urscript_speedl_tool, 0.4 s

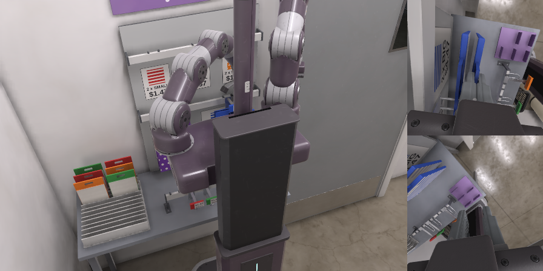R 316 723 1221, 0 100 0, 98 0 -21, 26. L 133 843 1292, 8 100 2, 28 0 -96, 5. Base. Camera 1184, -4 61 79, 100 6 0

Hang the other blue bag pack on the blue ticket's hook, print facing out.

speedl(in_tool([0.000, 0.000, 0.000, 0.00, 0.00, 0.00]), a=5) # right
rq_move(186) # right
speedl(in_tool([0.000, -0.005, 0.011, 0.00, 0.00, 0.00]), a=5) # left
rq_move(255) # left
set_base([0.000, 0.000, 0.000])
